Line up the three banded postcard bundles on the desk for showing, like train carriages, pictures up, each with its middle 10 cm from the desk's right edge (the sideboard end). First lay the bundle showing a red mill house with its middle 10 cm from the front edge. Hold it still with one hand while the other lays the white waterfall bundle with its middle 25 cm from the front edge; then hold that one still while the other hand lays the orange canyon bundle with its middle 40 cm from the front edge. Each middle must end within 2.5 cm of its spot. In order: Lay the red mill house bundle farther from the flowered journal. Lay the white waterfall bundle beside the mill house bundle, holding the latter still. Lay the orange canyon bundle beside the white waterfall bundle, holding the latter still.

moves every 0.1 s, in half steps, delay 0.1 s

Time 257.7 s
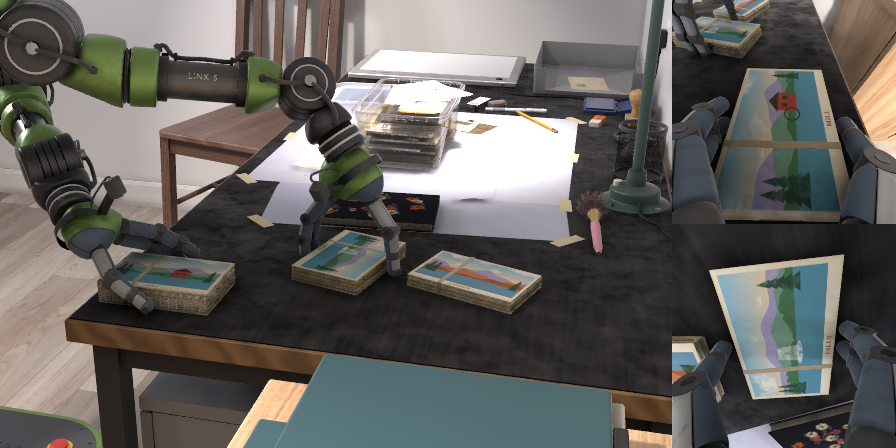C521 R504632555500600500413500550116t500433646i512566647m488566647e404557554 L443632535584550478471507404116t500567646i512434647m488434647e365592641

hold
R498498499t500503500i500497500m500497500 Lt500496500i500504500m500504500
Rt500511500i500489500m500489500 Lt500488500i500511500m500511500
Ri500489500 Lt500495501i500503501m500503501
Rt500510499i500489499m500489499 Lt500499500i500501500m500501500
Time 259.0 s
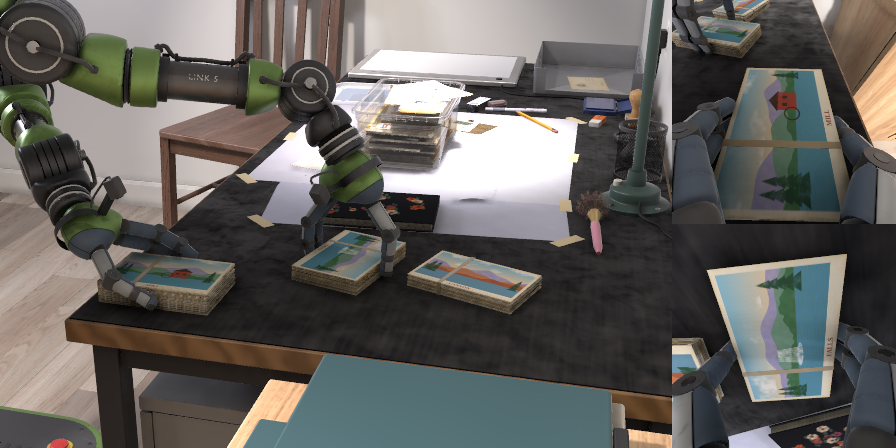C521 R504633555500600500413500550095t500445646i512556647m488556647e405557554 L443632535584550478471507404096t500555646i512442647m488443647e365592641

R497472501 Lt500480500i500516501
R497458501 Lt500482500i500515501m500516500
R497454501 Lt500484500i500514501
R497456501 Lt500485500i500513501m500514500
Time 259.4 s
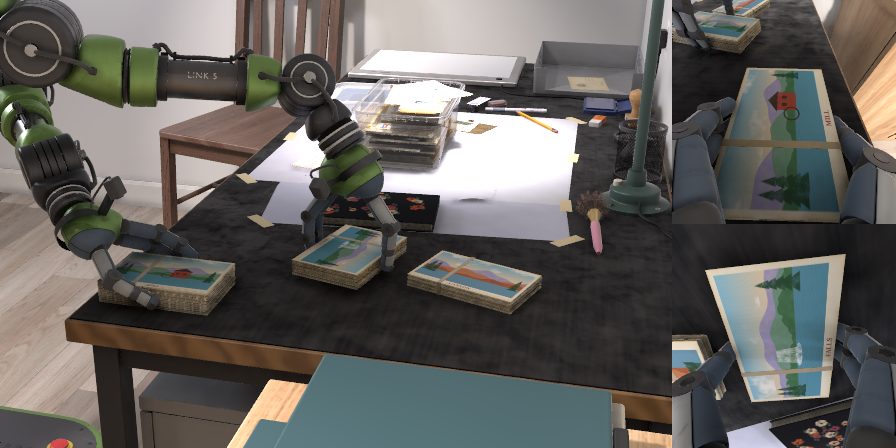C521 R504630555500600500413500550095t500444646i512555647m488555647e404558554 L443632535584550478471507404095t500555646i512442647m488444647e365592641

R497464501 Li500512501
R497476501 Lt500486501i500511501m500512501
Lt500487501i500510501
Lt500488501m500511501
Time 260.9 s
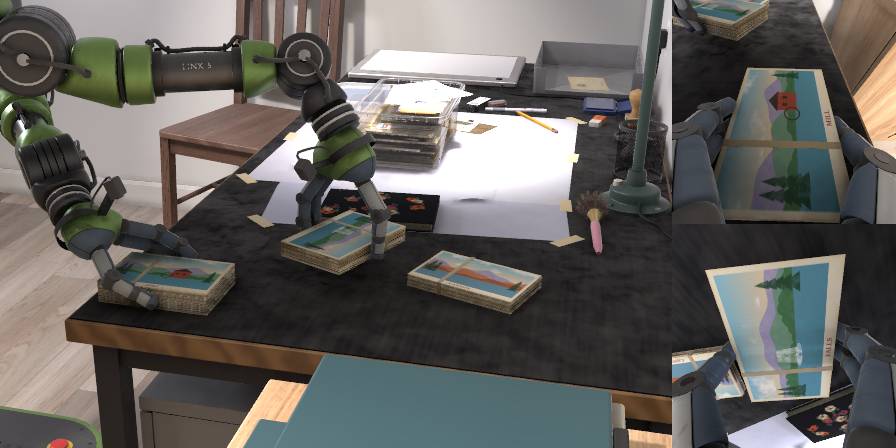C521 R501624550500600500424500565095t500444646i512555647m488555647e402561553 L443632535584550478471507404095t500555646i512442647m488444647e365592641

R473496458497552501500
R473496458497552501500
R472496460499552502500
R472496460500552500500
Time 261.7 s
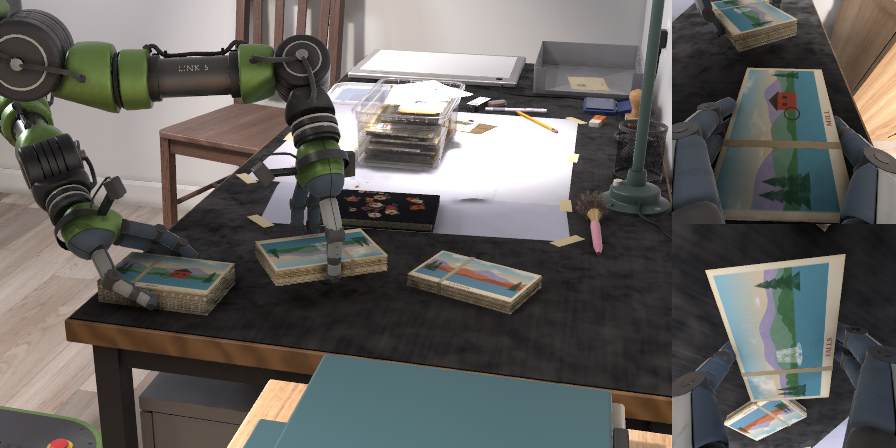C521 R493624537500600500471500596095t500444646i512555647m488555647e401561549 L443632535584550478471507404095t500555646i512442647m488444647e365592641

R473496461498550499500
R473496461499552502500
R473498461499550502500
R472504464499546502500
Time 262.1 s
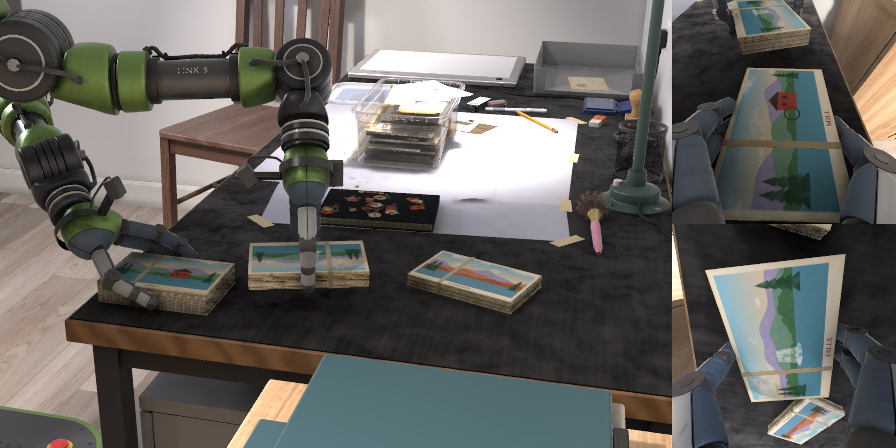C521 R489624531500600500498500600095t500444646i512555647m488555647e402561547 L443632534584550478471507404095t500555646i512442647m488444647e365592641

R471514469500538500500
R473526479500530500500
R474534488500520500500
R480536496
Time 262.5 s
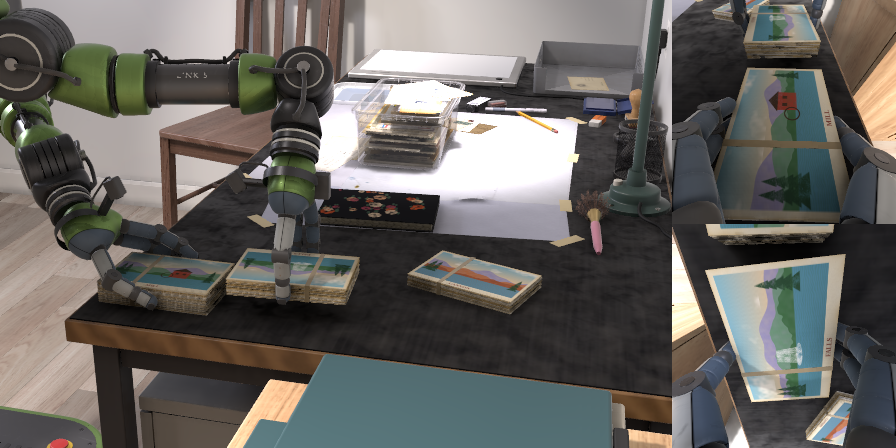C521 R485626525500600500521500598095t500444646i512555647m488555647e402560544 L443632534584550478471507404095t500555646i512442647m488444647e365592641

R484532500
R488524501
R492514502
R495506502
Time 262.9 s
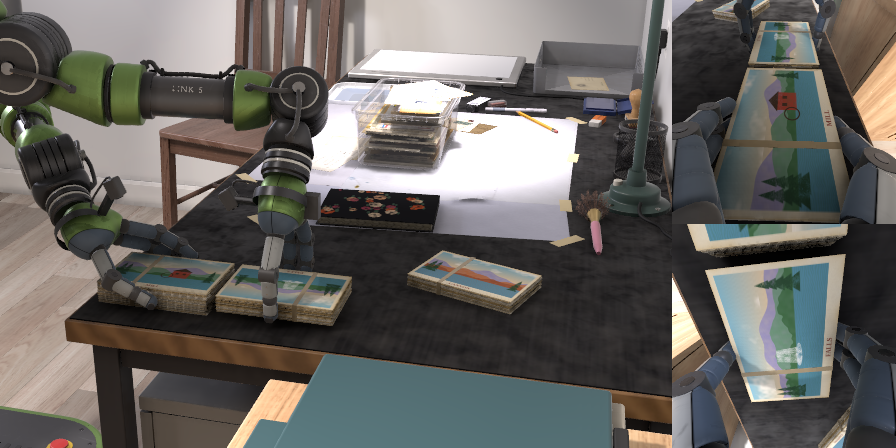C521 R482632525500600500526500597095t500444646i512555647m488555647e401561544 L443632534584550478471507404095t500555646i512442647m488444647e365592641

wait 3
R497498501t500516501i500488501m500488501
Rt500505500i500496500m500496500
Rt500499500i500501500m500501500
Rt500498500i500502500m500502500
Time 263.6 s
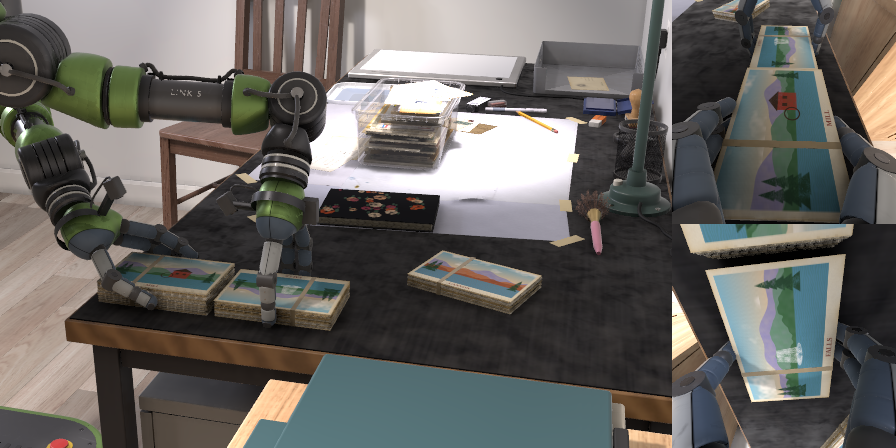C521 R482633525500600500526500597098t500442646i512557647m488557647e401562544 L443632534584550478471507404095t500555646i512442647m488444647e365592641

Rt500497500i500503500m500503500
Rt500496500i500504500m500504500
Rt500492500i500508500m500508500
hold
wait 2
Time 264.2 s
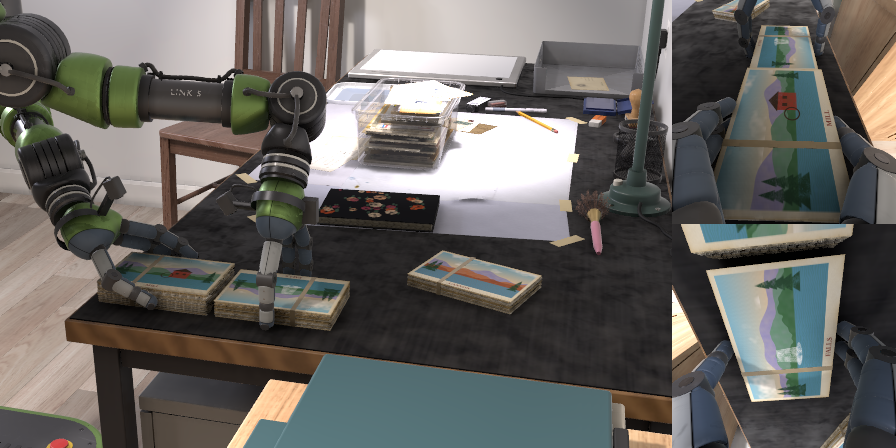C521 R482633525500600500526500597113t500435646i512564647m488564647e401562544 L443632534584550478471507404095t500555646i512442647m488444647e365592641

R499496502
R499480502500502500500
R499460502
R501442503500508500500
R505434503500514500500
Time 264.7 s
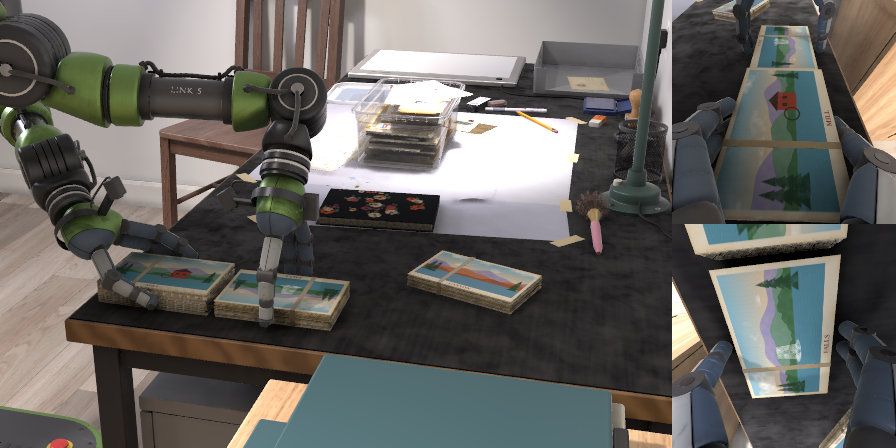C521 R482630525500600500526500597116t500433646i512566647m488566647e401562544 L443632534584550478471507404095t500555646i512442647m488444647e365592641

R511438506501524503500
R516446509501534503500
R519458510501542503500
R523466512501548503500
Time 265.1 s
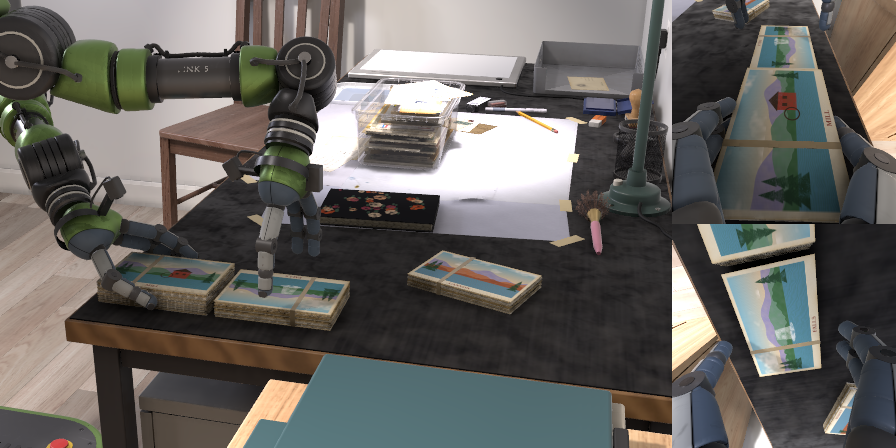C521 R484621526499600500536500593116t500433646i512566647m488566647e404558544 L443632534584550478471507404095t500555646i512442647m488444647e365592641

R523472512503550499500
R523472512503552495500
R521474511505552491500
R519472510505550487500
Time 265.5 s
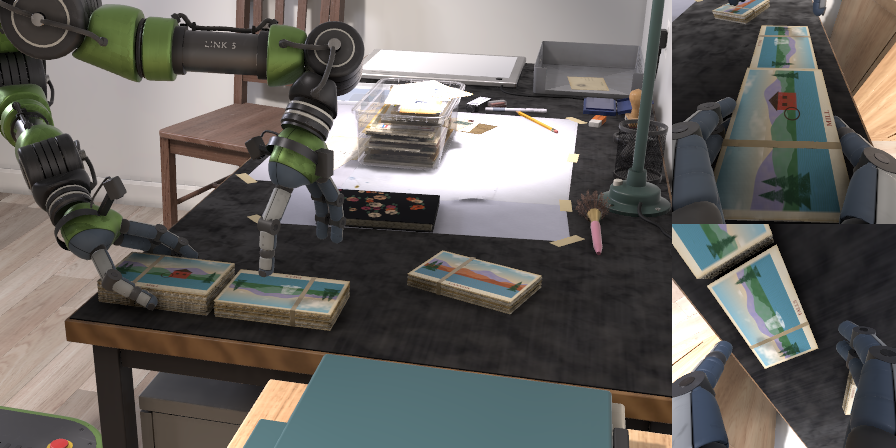C521 R488617528500600502560499580116t500433646i512566647m488566647e413546543 L443632534584550478471507404095t500555646i512442647m488444647e365592641

R518474512506550485500
R518474512508550486500
R520474513509550487500
R520474513510550485500 Lt500491501i500507501m500508501
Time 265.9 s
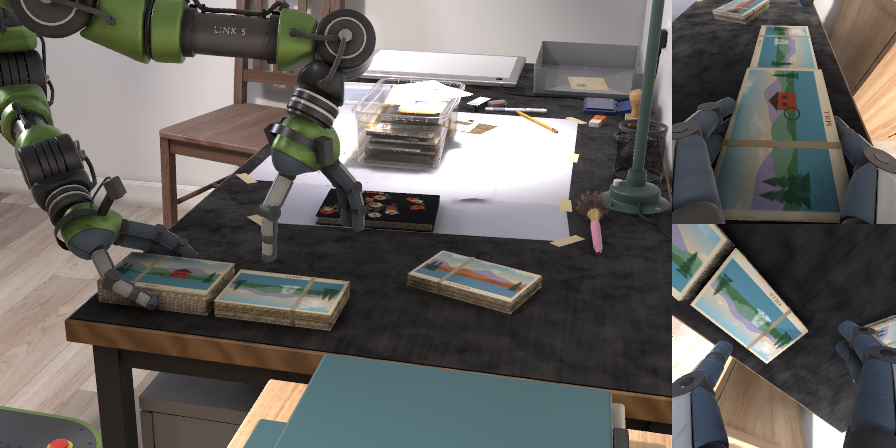C521 R492613529508600503579492561116t500433646i512566647m488566647e416540542 L443632534584550478471507404095t500555646i512442647m488444647e365592641

R520474513512550486500 Lt500497500i500502500m500503500
R518476512513550489500 Lt500501500i500499500m500499500
R519474510515548490500 Lt500502500i500498500m500498500
R521474511516548491500 Lt500503500i500497500m500497500
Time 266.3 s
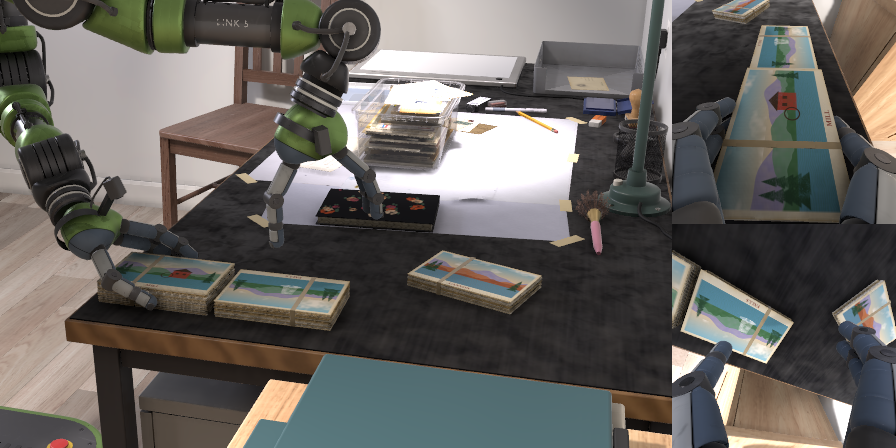C521 R496609531516598506592483536116t500433646i512566647m488566647e417537540 L443632535584550478471507404097t500556645i512441647m488443646e365592641

R521474511516548491500 Lt500504500i500496500m500496500
R520474513518548492500 Lt500510500i500493500m500493500
R520474513518548492500 Li500495500
R521474511518550492500 L499496502t500506500i500498500
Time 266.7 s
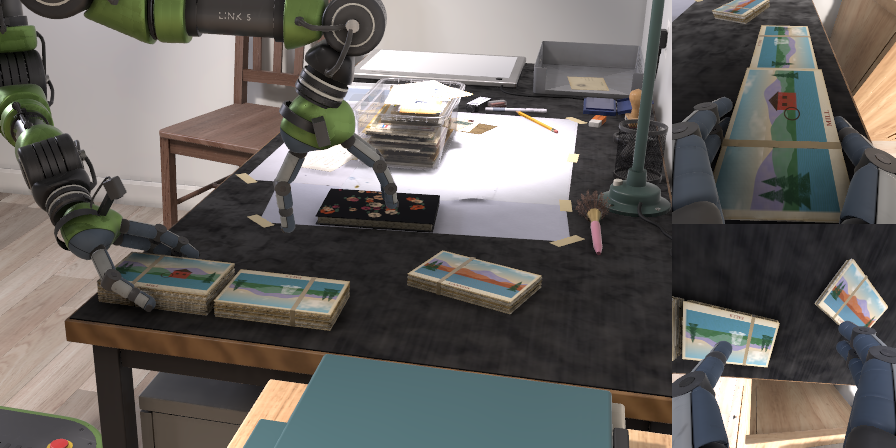C521 R500606533523597509597476509116t500433646i512566647m488566647e419534537 L443632534584550478471507404107t500561645i512436647m488438647e365592641

R521474511519550494500 L500482500m500498500
R520474513520550497500 L503464499501500498500
R522472514520548497500 L513438498499500497500
R520474513520548497500 L523418494
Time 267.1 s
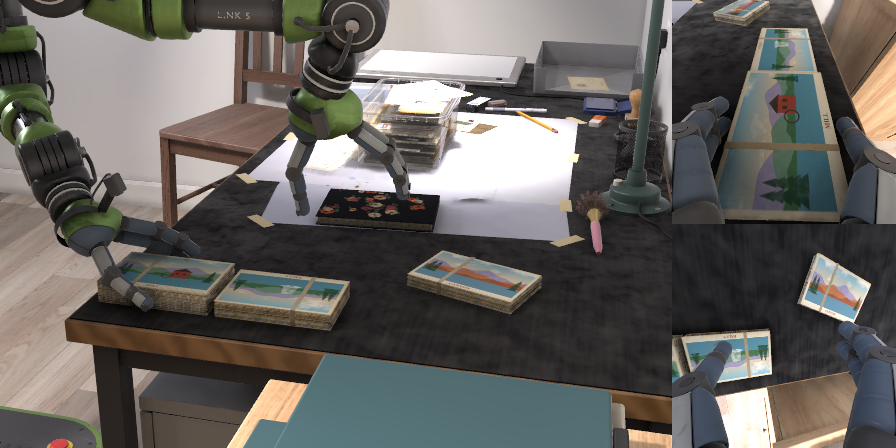C521 R504602535530595511594473480116t500433646i512566647m488566647e419533535 L443630534584550478471507404116t500567645i512434647m488434647e365592641

R520474513519548499500 L540400490497500496500
R520474513519548499500 L553390486498500495500
R522474514520548501500 L565384485499502493500
R522476514520550501500 L571382482499502493500
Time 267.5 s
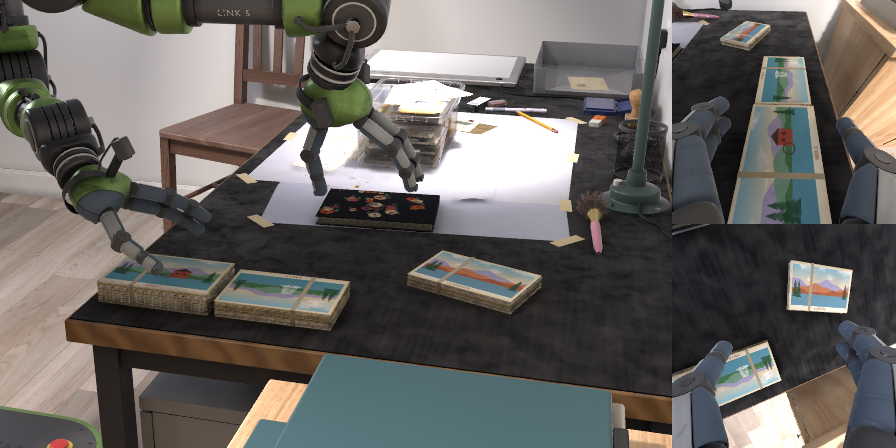C521 R508598537534593512585476453116t500433646i512566647m488566647e419532533 L449616533585548478471507404116t500567645i512434647m488434647e366591639

R522474514519550503500 L575380483499502493500
R522474514517550502500 L576380482497500494500
R522474514516550504500 L572388484497500494500
R522474514515550506500 L565398485498500495500
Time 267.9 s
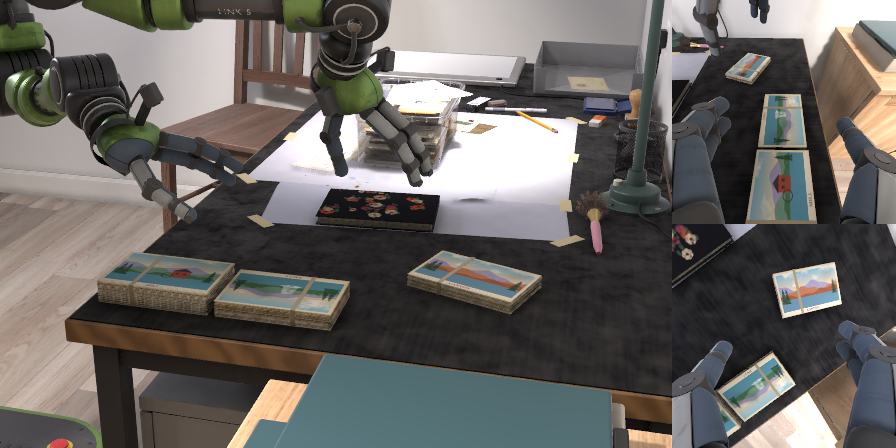C521 R512594539536593512569483430116t500433646i512566647m488566647e419531532 L460597530586545477471507405116t500567645i512434647m488434647e372589631

R522474514514550508500 L552418487498502495500
R522472514512550507500 L539436491
R521474516511550508500 L522462496
R521474516509550509500 L510480499
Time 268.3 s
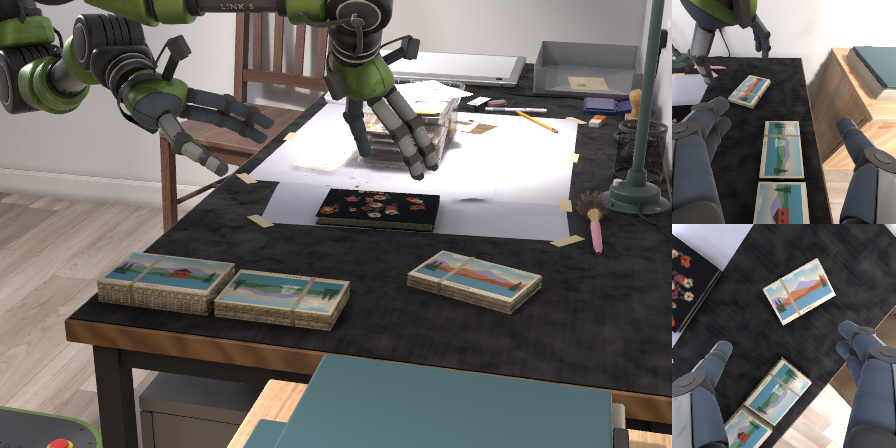C521 R517591540535593510548491412116t500433646i512566647m488566647e420529532 L470583527587543476470507405116t500567645i512434647m488434647e379586624

R521474516509550509500
R521474516506550510500
R521474516507550508500
R521474516505552507500
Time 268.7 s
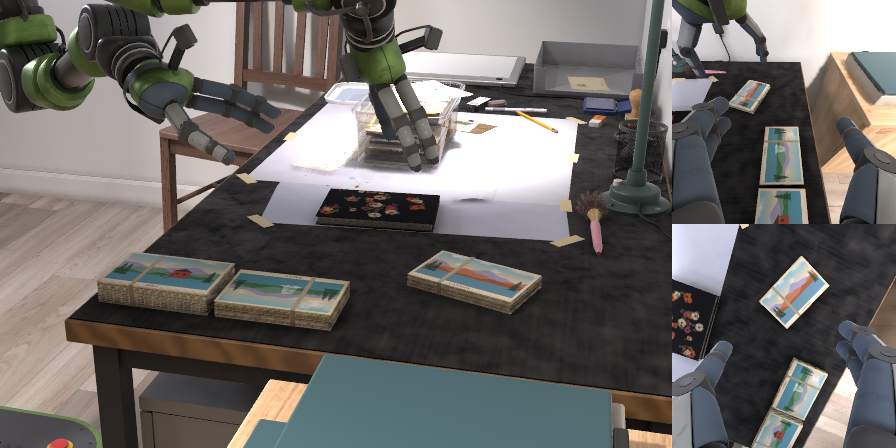C521 R521587542532595505522497402116t500433646i512566647m488566647e421527534 L471581527587542476470507405116t500567645i512434647m488434647e380586623

R522474514503552506500
R524472515502552505500
R523472517501552503500
R523472517500552500500
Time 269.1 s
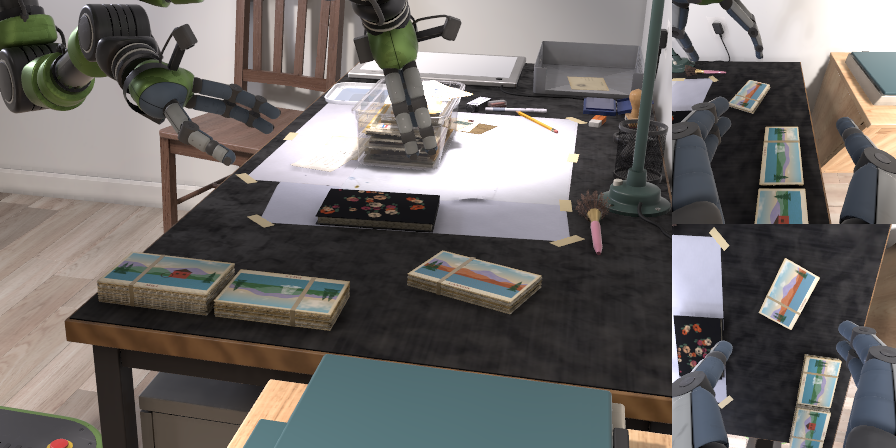C521 R525583544528596498494500400116t500433646i512566647m488566647e422525536 L471581527587542476470507405116t500567645i512434647m488434647e380586623

R521474516499552497500
R521474516497552496500
R521476516498548495500
R519478515498544495500
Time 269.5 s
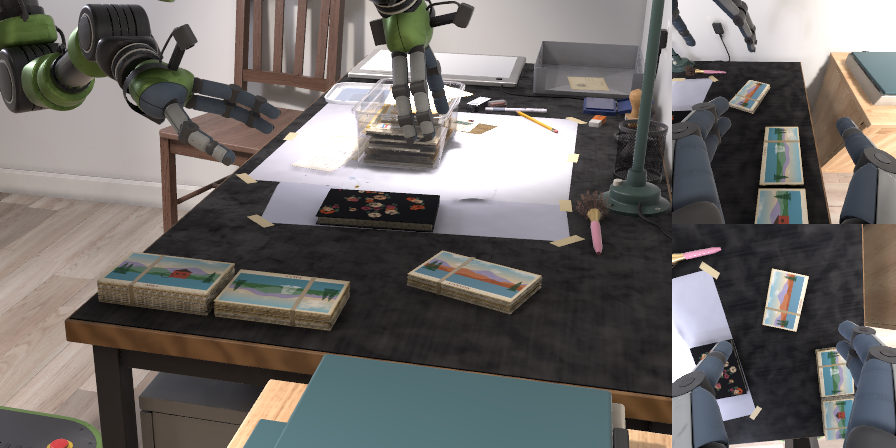C521 R529579546527596490466500406116t500433646i512566647m488566647e421527540 L471581527587542476470507405116t500567645i512434647m488434647e380586623

R515482510497536496500
R511486508497528496500
R504490505
hold
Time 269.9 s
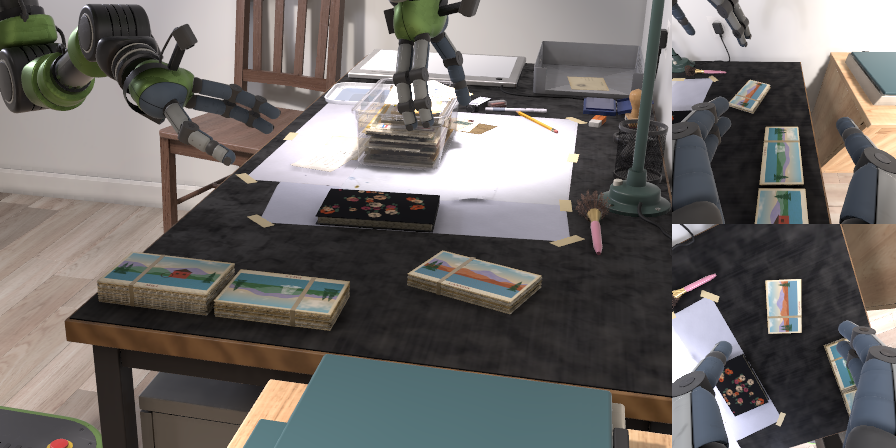C521 R532577548525595483446500416116t500433646i512566647m488566647e422526544 L471581527587542476470507405116t500567645i512434647m488434647e380586623

hold
hold
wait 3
R495498502
hold
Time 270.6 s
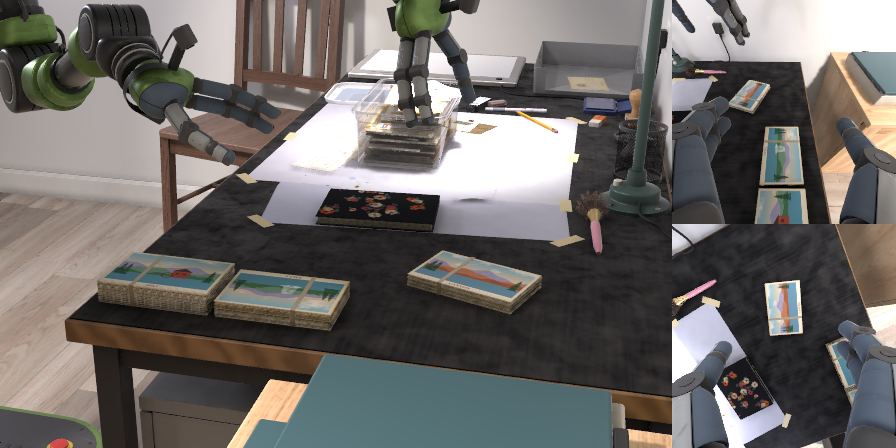C521 R533576548526595482444500417116t500433646i512566647m488566647e422526544 L471581527587542476470507405116t500567645i512434647m488434647e380586623

hold
R495498502
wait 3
R495500502 L499500502
R495508502e503502499 L499508502e501510498
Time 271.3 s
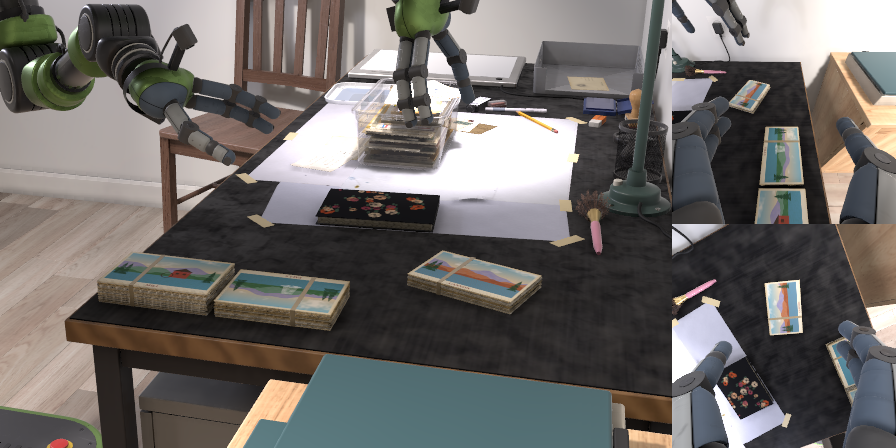C521 R533576548526595482444500417116t500433646i512566647m488566647e422527544 L471581527587542476470507405116t500567645i512434647m488434647e380586623

R495520502e503514499 L497522501e501522498
R496536500e503528499 L497536501e501538498
R496548500e503538499 L497550501e501548498
R496562500e503544499 L499562502e499554502
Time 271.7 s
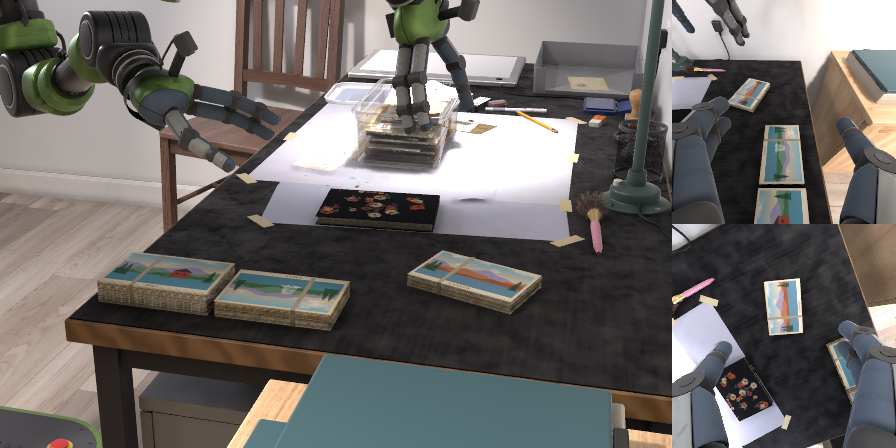C521 R532579548526595482444500417116t500433646i512566647m488566647e421529544 L471584527587542476470507405116t500567645i512434647m488434647e380588623

R497562501e503544499 L499562502e500554500
R496558503e503546499 L499558502e500554500
R496554503e503546499 L497554501e501554498
R495550502e503546499 L497550501e502554496
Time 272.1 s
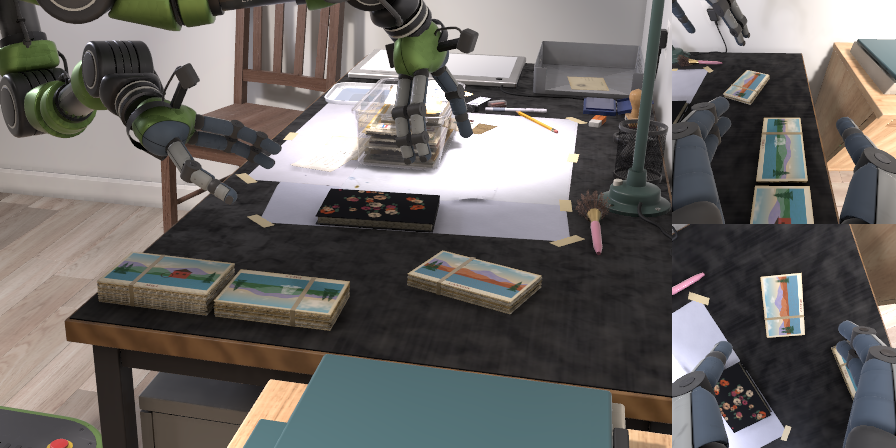C521 R533589548525595482444500417116t500433646i512566647m488566647e421537544 L471594527587542476470507405116t500567645i512434647m488434647e380597624

R496552500e503546499 L497552501e501554498
R496550500e503546499 L497550501e502554496
R496552500e503546499 L498552499e501554498
R496550500e503546499 L499552502e502554496
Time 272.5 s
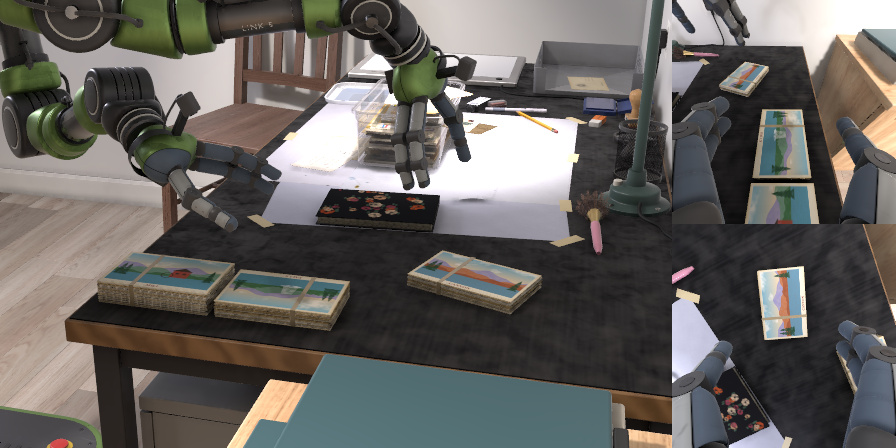C521 R533598548525595482444500417116t500433646i512566647m488566647e421546544 L471602527587542476470507405116t500567645i512434647m488434647e380605624

R495552502e503546499 L499552502e501554498
R495550502e503546499 L499550502e503554499
R495550502e503546499 L497550501e501554498
R497550501e503546499 L498550499e502554496
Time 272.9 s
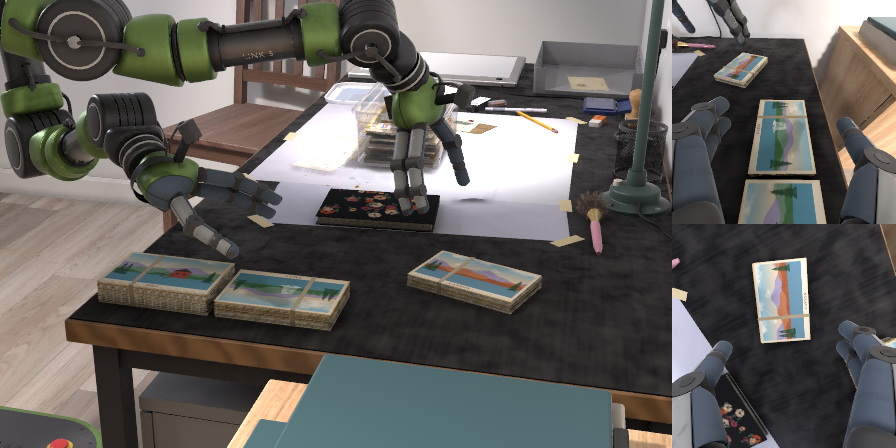C521 R532606548525595482444500417116t500433646i512566647m488566647e421555544 L471611527587542476470507405116t500567645i512434647m488434647e380614624

R497552501e503548499 L498552499e502556496
R497554501e503548499 L498554499e502556496
R496554500e503550499 L499556502e501556498
R496552500e503548499 L499554502e501554498
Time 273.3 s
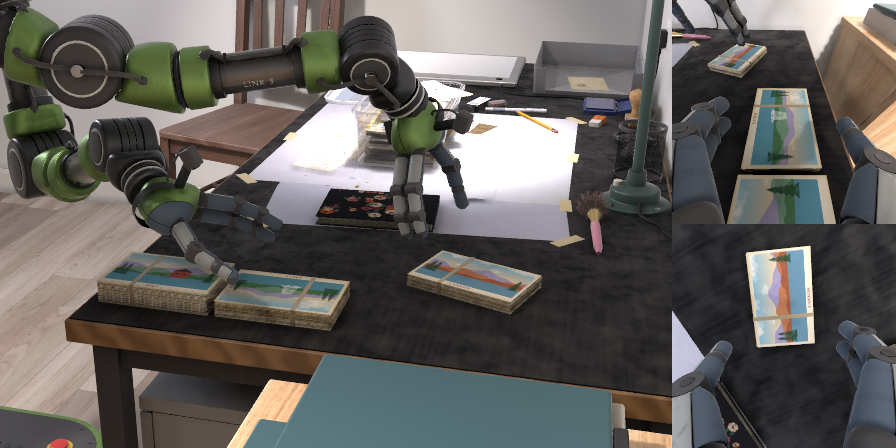C521 R533615548526595482444500417116t500433646i512566647m488566647e422563544 L471619527587542476470507405116t500567645i512434647m488434647e380623624

R495544502e503548499 L499546502e504554497
R495532502e503540499 L497534501e505546496
R496518503e503524499 Le505530496
L497508501
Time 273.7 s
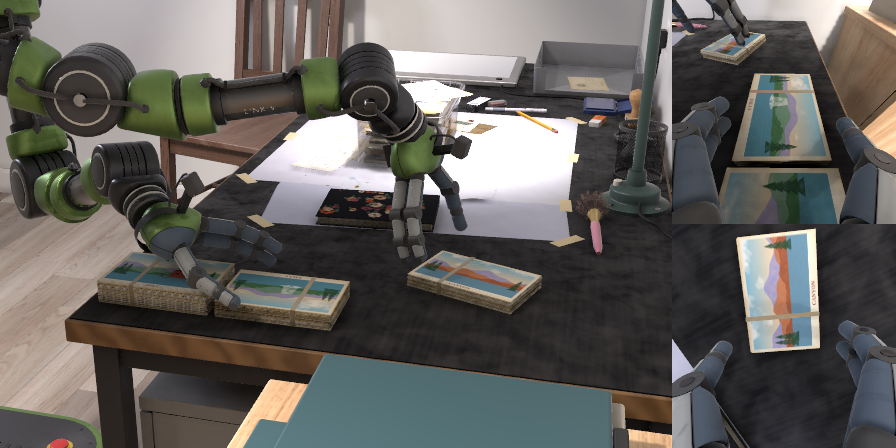C521 R533622548526595482444500417116t500433646i512566647m488566647e422572544 L471627527587542476470507405116t500567645i512434647m488434647e380631623

hold
R496500500
R496500500
hold
hold
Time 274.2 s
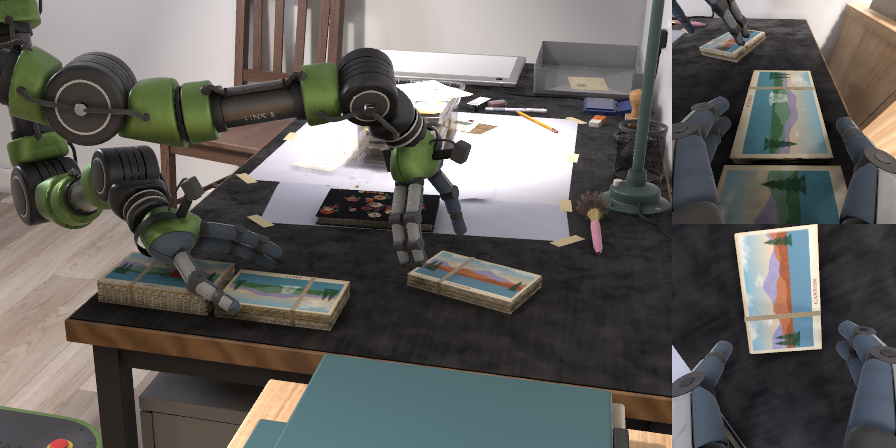C521 R533623548526595482444500417116t500433646i512566647m488566647e421574544 L471628527587542476470507405116t500567645i512434647m488434647e380633623

R497508501 L499504502
R497520501500502500500 L499510502
R498530499 L499514502
R498534499 L500516500
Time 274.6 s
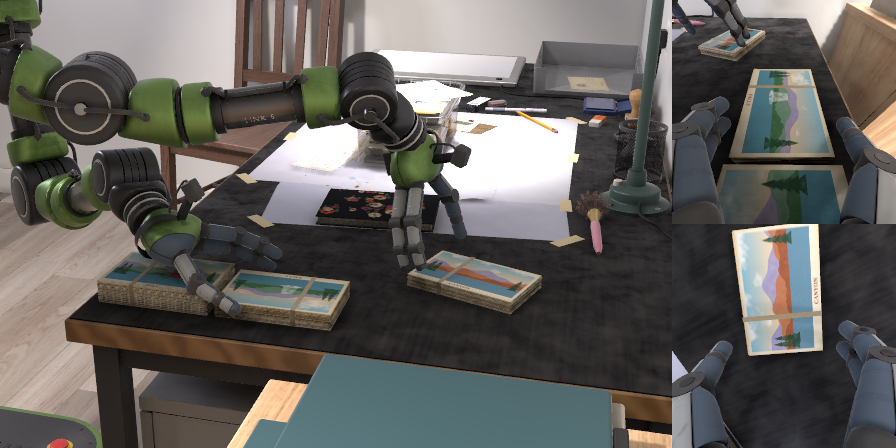C521 R533625548525595482443500418116t500433646i512566647m488566647e422574544 L471629527587542476470507405116t500567645i512434647m488434647e380633623

R498532499 L500514500
R497528501 L500510500
R496520500 L499506502
R496514500
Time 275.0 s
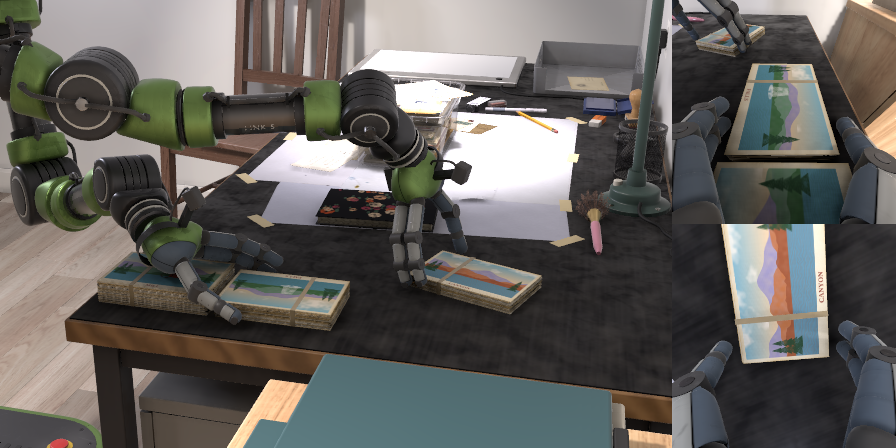C521 R533631548525595482443500418116t500433646i512566647m488566647e422572544 L471631527587542476470507405116t500567645i512434647m488434647e380633624

hold
hold
hold
Rt500503500i500497500m500497500 Lt500496500i500504500m500504500
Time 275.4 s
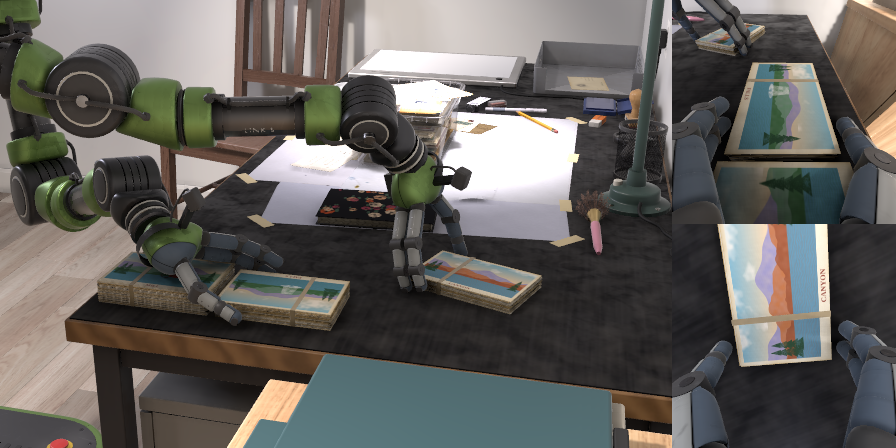C521 R533632548525595482443500418116t500433646i512566647m488566647e422571544 L471632527587542476470507405116t500567645i512434647m488434647e380633624

Rt500511500i500489500m500489500 Lt500488500i500511500m500512500
Rt500511500 Lt500496501i500502501m500503501
Rt500511500i500489500m500489500 Lt500488502i500509502m500510502
Rt500502500i500499500m500498500 Lt500480501i500515501m500516501
Rt500508501i500493501m500493501 Lt500477500i500519500m500519501
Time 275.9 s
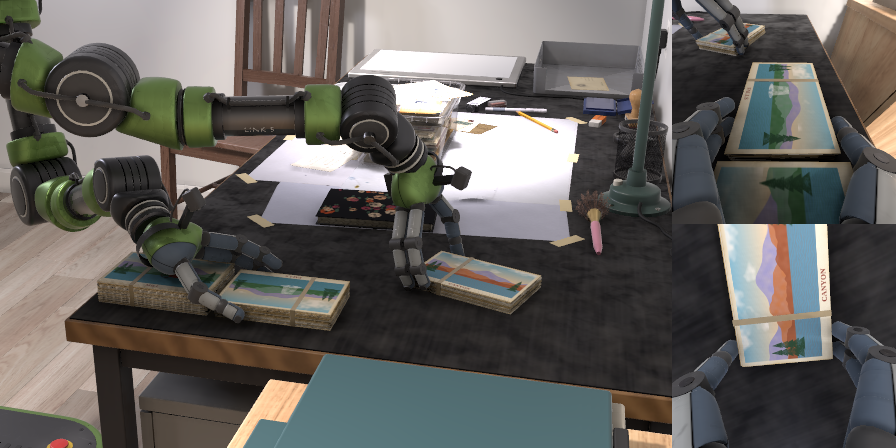C521 R533632548525595482443499418098t500443646i512557647m488558647e422571544 L471632527587542476470507405103t500560646i512440648m488440647e380633624

Rt500517501i500487501m500488502 Lm500517500
Rt500520501i500484501m500485502 Lt500483499i500509499m500523500
R496498503t500521500i500481501m500482501 Lt500488499i500502499m500519500
R496490503i500481500 Lt500493500i500497500m500515501
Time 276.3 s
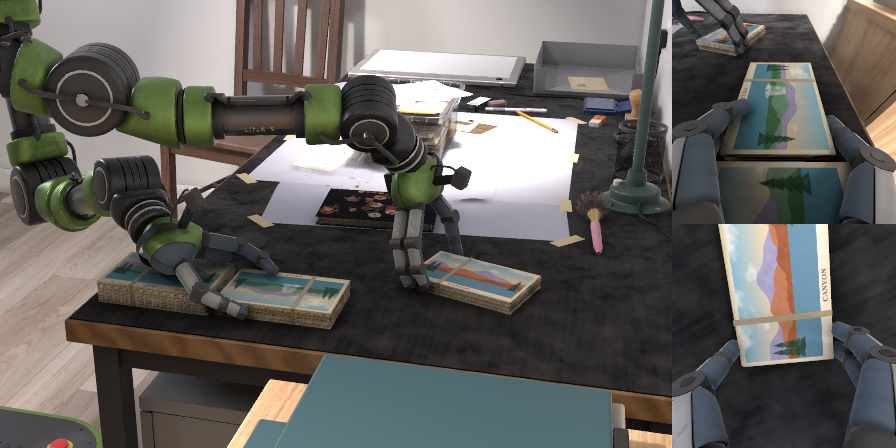C521 R533632548525595482443499418095t500445646i512557647m488557647e422571544 L471632527587542476470507405085t500551646i512457648m488440646e380633624

R496478503 Lt500496500i500493500m500513501
R497464501 Lt500498500i500491500m500511501
R496454500 Lt500499500i500491499m500510501
R496456500 Lt500499500i500495499m500508501
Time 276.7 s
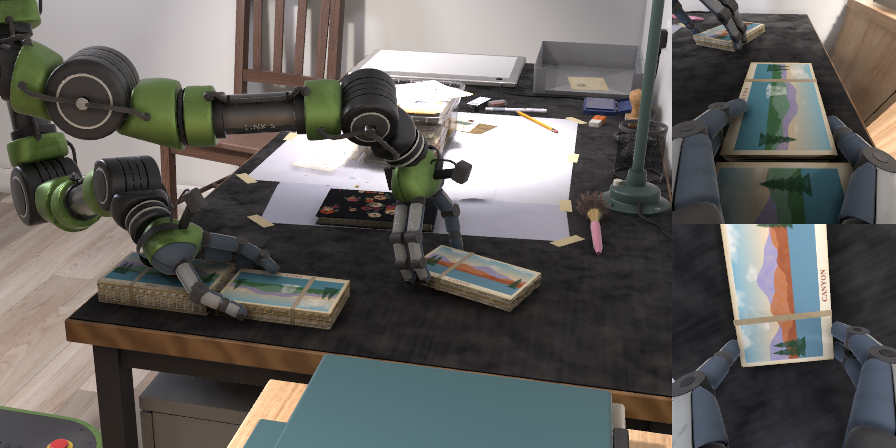C521 R533629548525595482443500418095t500445646i512556647m488556647e422572544 L471632527587543476470507405090t500553646i512451647m488441646e380633624

R496462500 Lt500499500m500507501
Lt500499500i500498500m500506501
Lt500499500
Lt500499500
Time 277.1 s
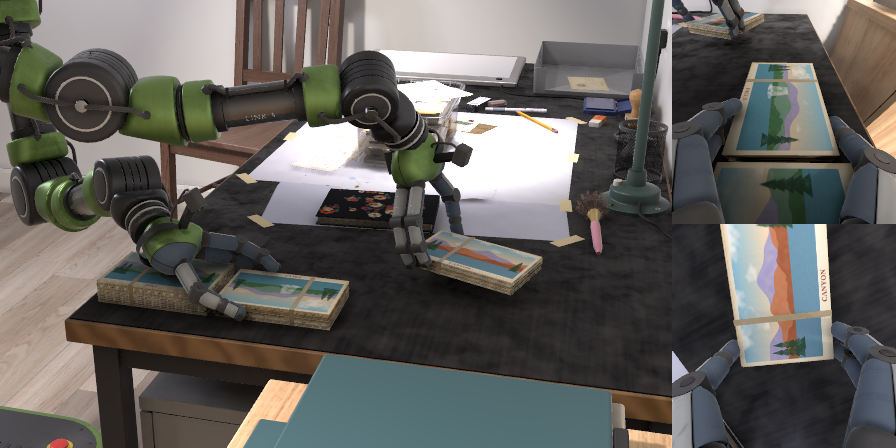C521 R533624548525595482443500418095t500445646i512556647m488556647e422573544 L471632527587543476470507405093t500555645i512448647m488442646e380633624

Lm500505500
Lt500498501
Lt500497501i500501500m500506501
hold
Lt500495500i500502500m500506501
R497496501 Lt500493500i500503500m500508500
Lt500492500
Lt500494501m500508501
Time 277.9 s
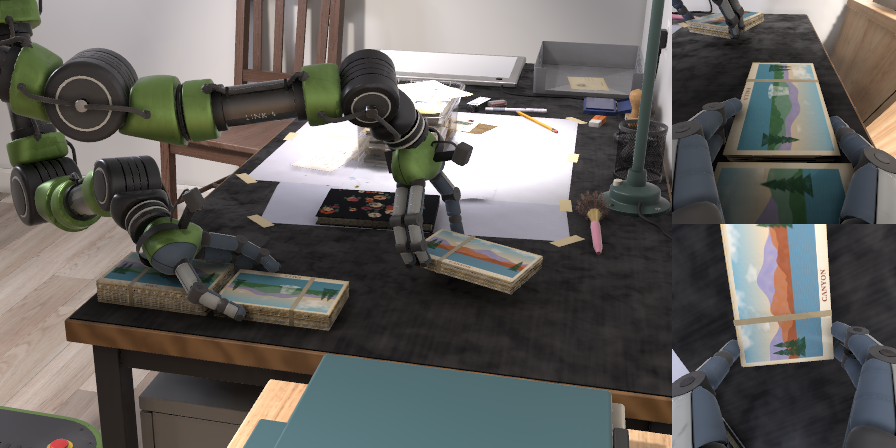C521 R533624548525595482443500418095t500445646i512556647m488556647e422572544 L471632527587542476470507405093t500555645i512448647m488443646e380633624

R496496503 Lt500497501i500499500m500507501
Lt500498500i500498500m500506501
Lt500499500
Li500498500m500505501
Li500498500
R494498490500498500500 Lt500499501m500504501
R490498472500492500500
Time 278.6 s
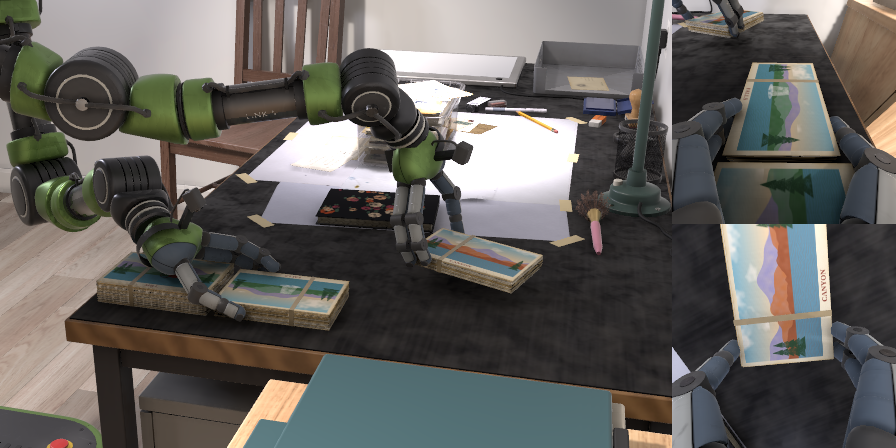C521 R533624548525595482443500418095t500445646i512556647m488556647e422572544 L471632527587542476470507405094t500556645i512448647m488442646e380633624

R484498446500486500500 Lt500497501m500505501
R477498424500478500500 Lt500493500i500503500m500508501
R474498404500474500500 Lt500489500i500506500m500510501
R471498394500470500500 Lt500487500i500508500m500513501
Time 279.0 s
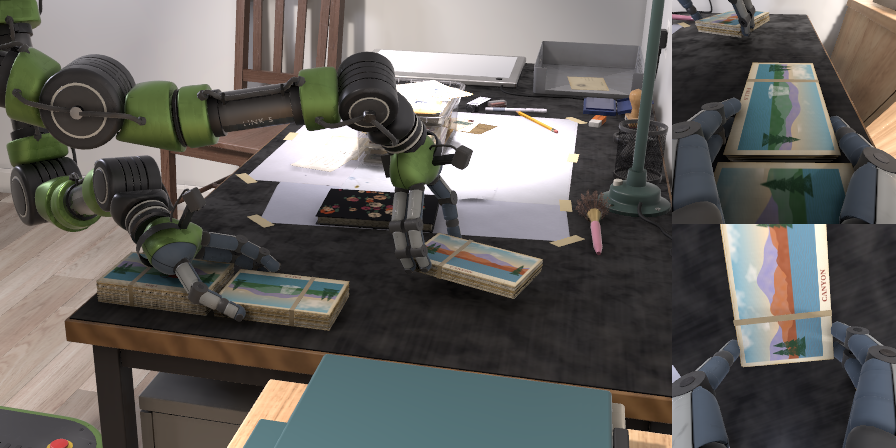C521 R531624542526595484448500415095t500445646i512556647m488556647e421575540 L471632527587542476470507405094t500556646i512447647m488443646e380633624

R466496391501468498500 Lt500491501i500504501m500511501
R460498397501470498500 Lt500495501i500500501m500510501
R451500414500474500500 Lt500497501i500496500m500508501
R439502436500480500500 Lt500498500i500496499m500507500
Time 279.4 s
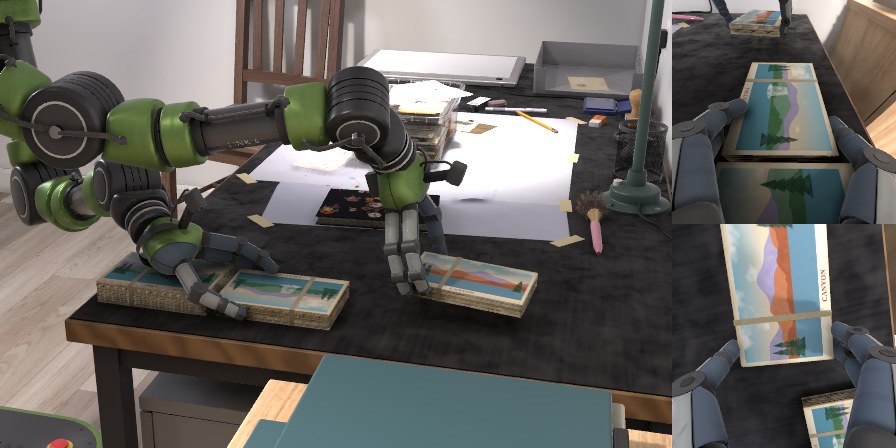C521 R527624525529595489463500407095t500445646i512556647m488556647e419578530 L471632527587542476470507405090t500554646i512453648m488442646e380633624

R429506464500486500500 Lt500498500i500496499
R419516486 Lt500499500m500506501
R420522505 Li500497500m500505501
R430526512500498500500
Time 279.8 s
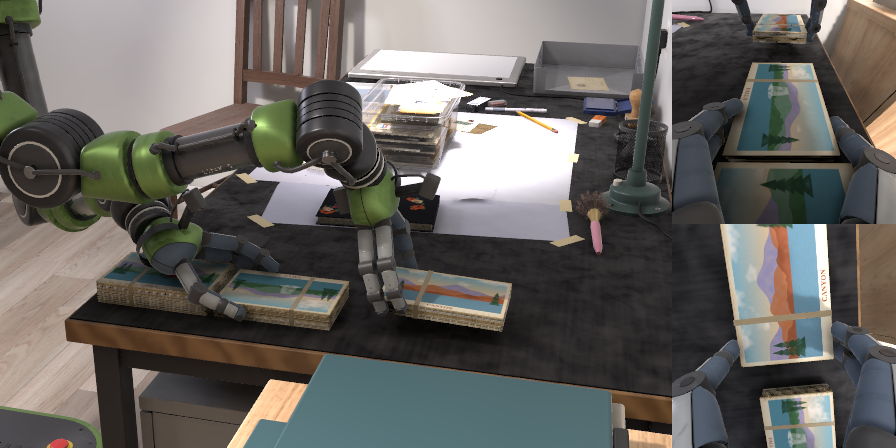C521 R515626517530595492472500404095t500445646i512556647m488556647e410594525 L471632527587542476470507405093t500556645i512448647m488442646e380633624

R446528512 Lm500504501
R463528510 Lt500497500i500501500m500506501
R477524508 Lt500495501i500502500m500507501
R486516504 Lt500494501i500503500m500508501
